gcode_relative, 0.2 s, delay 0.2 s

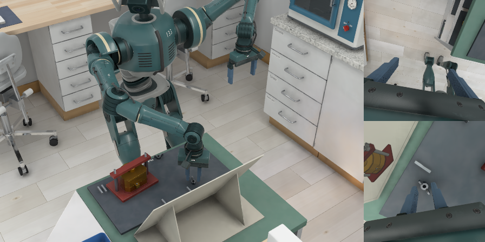R 581 -142 44, 0 -1 -100, -67 -74 1, 30. L 370 254 237, 0 0 -100, 0 -100 0, 110. Base. Camera 1635 -905 1297, -66 45 -61, 57 82 -1

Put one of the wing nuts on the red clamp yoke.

T1 G91 G1 X0.2 Y-0.2 Z-3.6
